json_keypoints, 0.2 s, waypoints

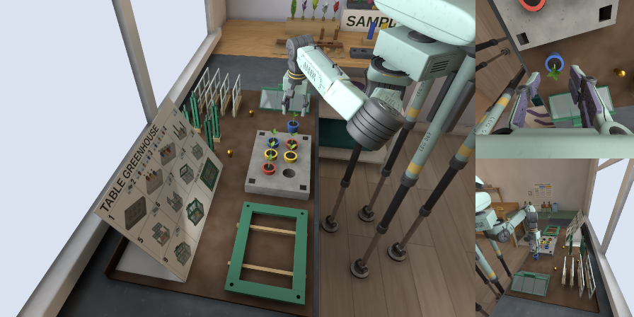R 459 -149 121, -9 -9 -99, 71 -71 0, 53. Base. Camera 939 649 750, -22 -69 -69, -94 33 -2
{"arm": {"points": [469.9, -137.6, 240.1, 432.8, -123.2, 121.2, 484.3, -174.8, 121.2]}, "base": [0.0, 0.0, 0.000]}

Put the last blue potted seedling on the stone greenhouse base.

{"arm": {"points": [469.8, -136.7, 221.0, 429.7, -119.7, 101.9, 487.4, -178.3, 102.5]}, "base": [0.1, 0.0, 0.000]}
